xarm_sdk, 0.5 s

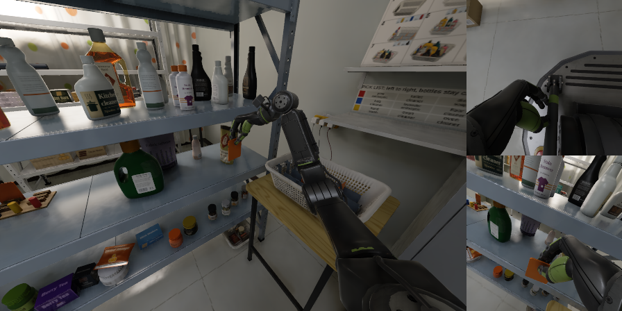R 581 -316 1050, 13 37 -92, 96 18 21, 0, tips 15 41 124, 24 54 125, 7 53 124, -10 43 56, -22 42 50. L 61 179 320, -30 -48 -82, -73 -43 52, 17, tips 15 -30 124, 23 -62 125, 6 -63 125, -10 -41 66, -21 -39 60. Base. Head -29 29. Camera 100 -45 1287, 77 -42 -48, -48 -88 0
right.set_servo_cartesian([581.2, -315.9, 1049.8, 166.9, -19.6, 105.2])
right.set_gripper_position(0)
right.move_thumb(14.6, 40.5, 123.8)
right.move_index(23.8, 53.7, 124.9)
right.move_middle(6.8, 53.1, 124.3)
right.move_ring(-9.9, 42.9, 55.5)
right.move_little(-21.7, 41.7, 50.5)
left.set_servo_cartesian([60.9, 179.4, 319.6, 147.7, -12.8, -51.5])
left.set_gripper_position(154)
left.move_thumb(15.0, -30.4, 124.1)
left.move_index(23.4, -62.4, 125.5)
left.move_middle(5.8, -63.1, 125.2)
left.move_ring(-9.7, -40.7, 66.2)
left.move_little(-21.0, -38.7, 59.9)
base.move(0.0, 0.0, 0.0)
head.move(-28.6, 28.5)

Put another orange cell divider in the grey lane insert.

right.set_servo_cartesian([565.0, -427.3, 1042.3, 168.3, -19.7, 102.6])
right.move_thumb(16.6, 58.5, 116.8)
right.move_index(21.3, 45.3, 121.6)
right.move_middle(4.9, 44.4, 119.7)
right.move_ring(-10.0, 42.7, 55.6)
right.move_little(-21.2, 41.3, 51.4)
left.set_servo_cartesian([60.8, 179.4, 319.6, 147.6, -12.8, -51.5])
left.set_gripper_position(153)
left.move_thumb(15.0, -30.5, 124.1)
left.move_index(23.4, -63.0, 125.5)
left.move_middle(5.8, -63.5, 125.3)
left.move_ring(-9.7, -40.7, 65.8)
left.move_little(-20.8, -38.6, 59.9)
base.move(-0.2, -0.1, 0.0)
